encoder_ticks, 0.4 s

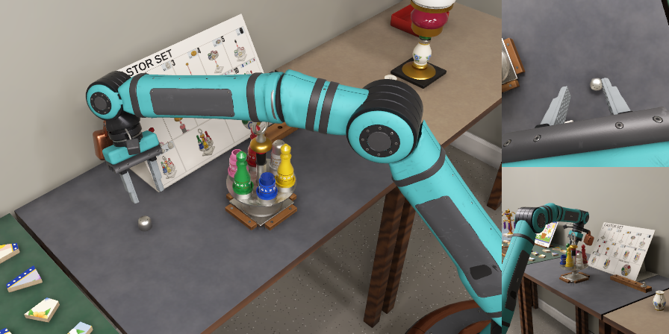R joints -46 32 68 12 98 36, 611 636 102, -37 -7 -93, -18 98 -1, 51. Camera -358 830 1009, 68 -31 -66, -43 -90 -2
1526,2417,2819,2189,3161,2452,51

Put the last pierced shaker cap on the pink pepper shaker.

1517,2438,2836,2192,3117,2451,51
